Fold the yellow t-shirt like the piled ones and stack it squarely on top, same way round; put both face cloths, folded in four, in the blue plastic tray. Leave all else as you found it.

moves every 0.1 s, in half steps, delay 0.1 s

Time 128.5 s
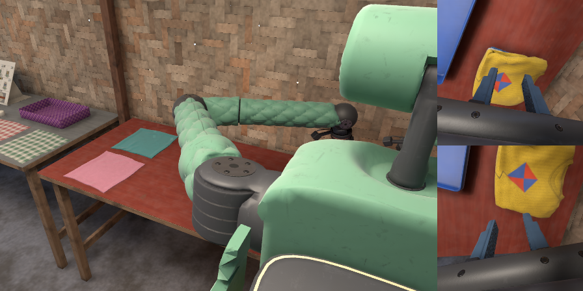C530 R653660479497597525505475597041e732602365 L609663506514596523525474593040e475606493

R500454506494468500500 L492458520492488503500
R500454506494468500500 L492460520492488503500
R501456508491470499500 L494462519494486502500
R499458509491470499500 L494466519494486502500
R501460508491468499500 L492466520492486503500
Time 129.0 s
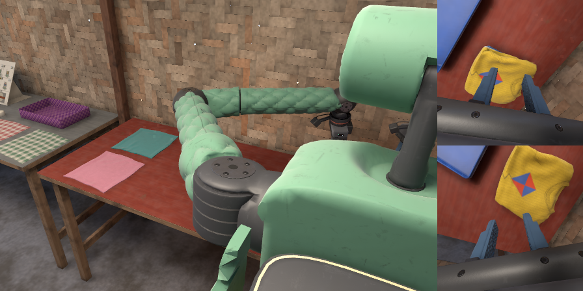C530 R654649482492598516478482596041e730595368 L608653512509598518514481597040e476601493

R501462508491468499500 L494468519492486503500
R499462509494468500500 L496470518494486502500
R499466509494470500500 L496472518494488502500
R501468510491470499500 L496474518493488505500
R502470512491468499500 L498476520492486503500
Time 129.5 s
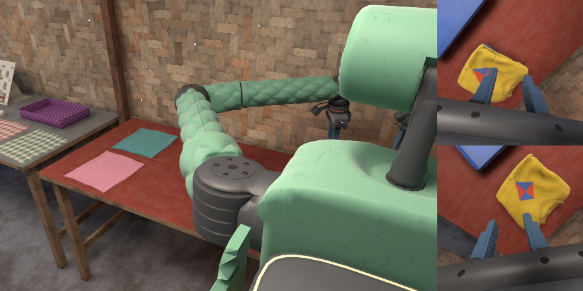C530 R654640485489599507451489586041e728591373 L606646517506599512502488599040e477598494

R500474513491468499500 L500478519494486502500
R500478513493470498500 L500480517494488502500
R500478513494470500500e476490536 L500482517492488503500
R500480513492470501500 L500486517492486503500
R501484515491468499500 L502486518494486502500
